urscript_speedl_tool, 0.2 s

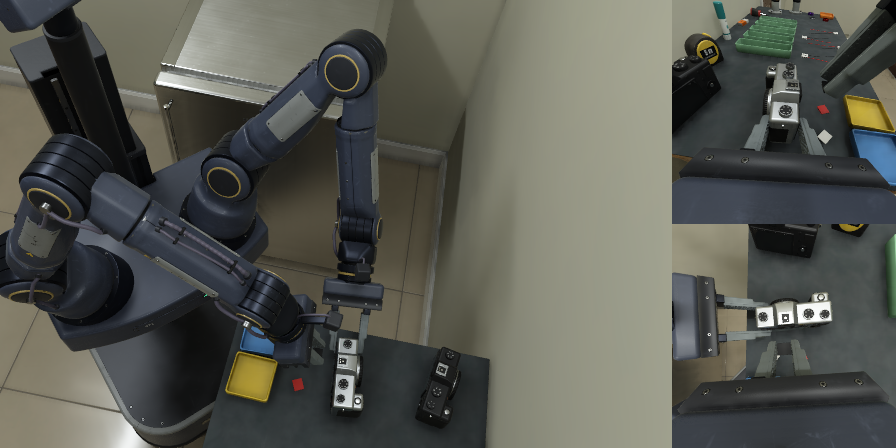R 50 1051 367, 42 91 -4, -9 0 -100, 20. L 108 1106 401, -8 50 -86, -100 0 9, 40. Camera 2012, 7 86 51, 100 -8 0

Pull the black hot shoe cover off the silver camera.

speedl(in_tool([-0.141, -0.080, -0.045, -0.03, 0.00, 0.08]), a=5) # right
rq_move(255) # right
speedl(in_tool([-0.004, 0.003, -0.001, -0.02, 0.02, 0.00]), a=5) # left
rq_move(92) # left
